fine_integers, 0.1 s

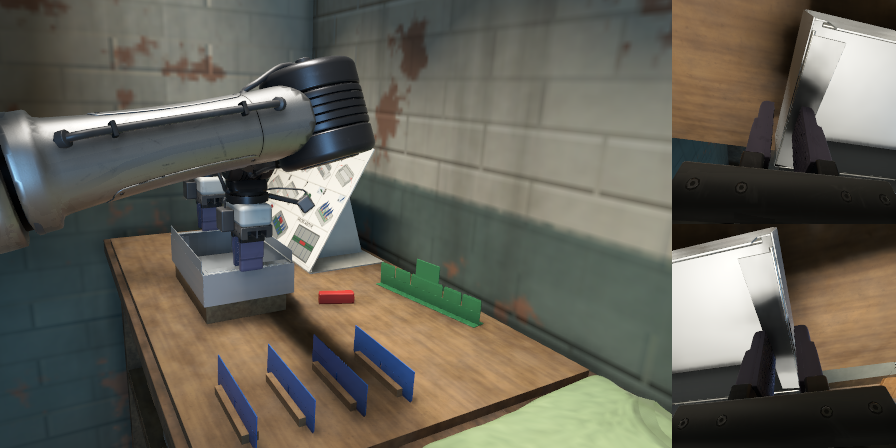R 558 -99 919, 0 -1 -100, -45 -89 1, 22. L 674 126 921, 1 1 -100, -45 -89 -1, 21. Camera -37 -682 1203, 80 54 -26, 57 -82 3
55753,-9866,91850,30479,-7282,-27,2174,67360,12579,92125,-30497,7204,-107,2097

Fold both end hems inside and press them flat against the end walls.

55523,-9828,91135,30569,-7305,-49,2247,66994,12268,91221,-30560,7254,-12,2193
